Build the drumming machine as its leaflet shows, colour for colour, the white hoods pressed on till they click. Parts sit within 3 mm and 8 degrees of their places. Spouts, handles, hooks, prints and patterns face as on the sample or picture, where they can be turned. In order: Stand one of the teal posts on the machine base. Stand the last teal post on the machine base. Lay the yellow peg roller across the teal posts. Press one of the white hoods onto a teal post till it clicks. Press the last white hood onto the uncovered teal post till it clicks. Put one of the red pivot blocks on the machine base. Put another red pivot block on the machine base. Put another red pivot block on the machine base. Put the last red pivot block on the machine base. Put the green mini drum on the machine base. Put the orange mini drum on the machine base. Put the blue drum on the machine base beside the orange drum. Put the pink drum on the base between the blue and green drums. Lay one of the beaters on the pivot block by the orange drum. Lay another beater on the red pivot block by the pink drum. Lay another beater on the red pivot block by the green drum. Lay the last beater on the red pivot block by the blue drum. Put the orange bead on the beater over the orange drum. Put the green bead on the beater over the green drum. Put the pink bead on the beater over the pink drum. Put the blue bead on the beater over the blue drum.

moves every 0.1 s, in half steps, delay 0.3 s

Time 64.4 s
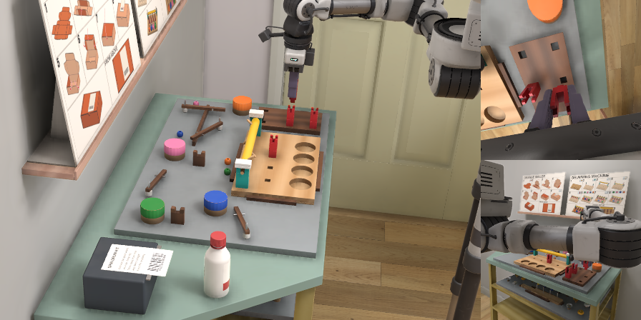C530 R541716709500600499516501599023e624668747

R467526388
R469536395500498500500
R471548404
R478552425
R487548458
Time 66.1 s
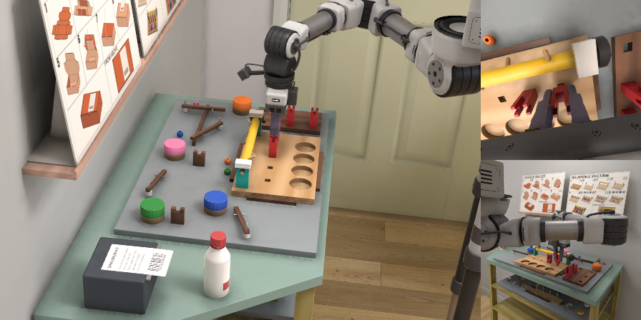C530 R530725668500600500514500599023e588668738

R500522500
R500524500
R500526500
R500532500
R500534500
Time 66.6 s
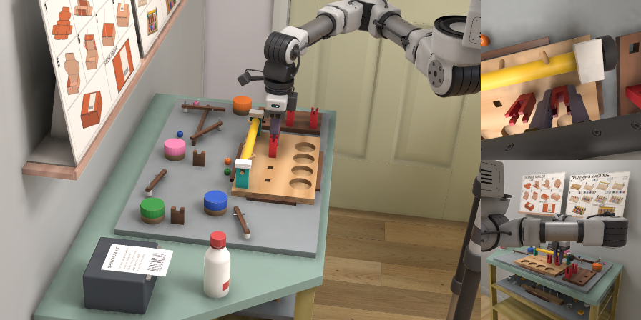C530 R530728668500600500514500599023e588669738

hold
R502532501499502497500
R502532501
hold
R502524501
R502508501
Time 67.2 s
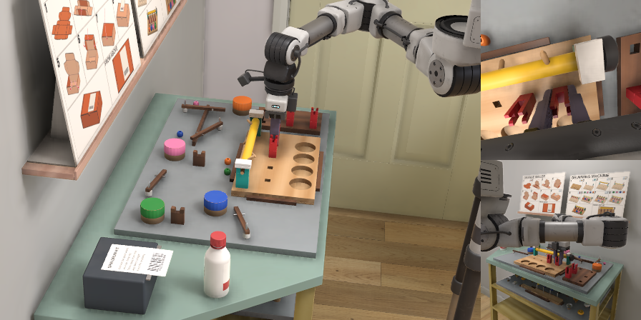C530 R530729668499600500514500599023e588670738

R502502501501502498515
R502500501
hold
hold
hold
hold
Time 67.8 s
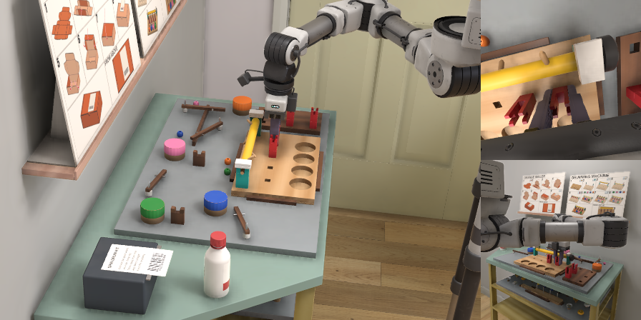C530 R530729668499600500514500599023e588669738

R500490500
R500472500
R500446500
R500424500
R507424517
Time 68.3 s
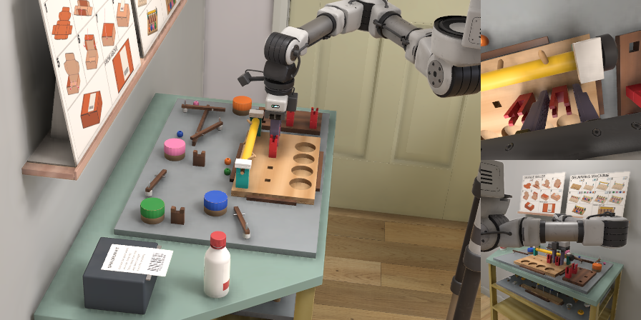C530 R530728668500600500515500599038e588669738

R517442544
R527466572
R533486591
R535504598
R534518595
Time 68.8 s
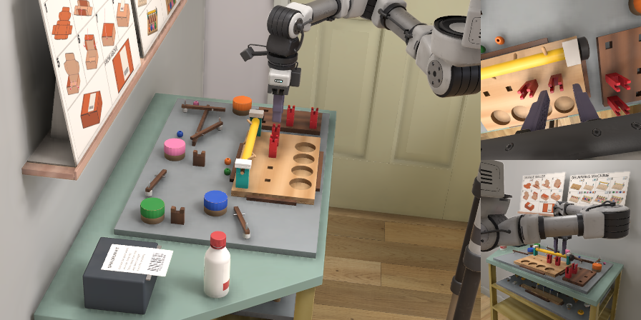C530 R531713671500600500515500599038e592661739

R526526574500498500500
R515532543
R505526516
hold
hold
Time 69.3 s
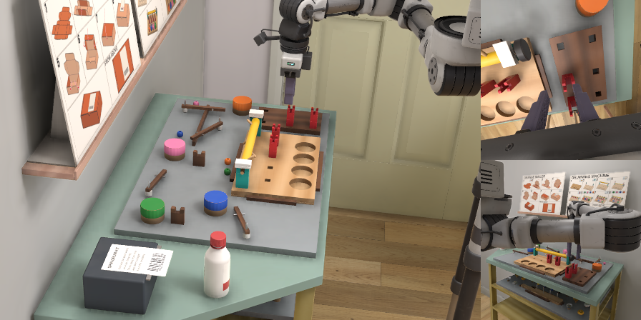C530 R539714693500600499514501599038e613665746

R500500500
hold
R500506500
R503528499500502500500
R503550499
R502558501498502499500
